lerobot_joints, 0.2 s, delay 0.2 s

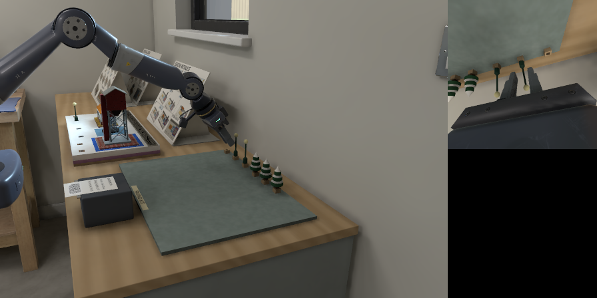R joints 7 62 51 7 33 -12, 787 -75 78, 56 0 -83, 0 100 0, 25. Torso joints 512. Base. Camera 303 -1121 452, 39 86 -33, 91 -40 1
{"j1.pos": 7.1, "j2.pos": 62.1, "j3.pos": 51.1, "j4.pos": 7.2, "j5.pos": 32.8, "j6.pos": -12.0, "grip.pos": 22, "t1.pos": 511.7, "forward.pos": 0.0, "left.pos": 0.0, "turn_left.pos": 0.0}

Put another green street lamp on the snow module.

{"j1.pos": 6.9, "j2.pos": 67.2, "j3.pos": 45.7, "j4.pos": 6.9, "j5.pos": 33.2, "j6.pos": -11.6, "grip.pos": 22, "t1.pos": 511.7, "forward.pos": 0.0, "left.pos": 0.0, "turn_left.pos": 0.0}
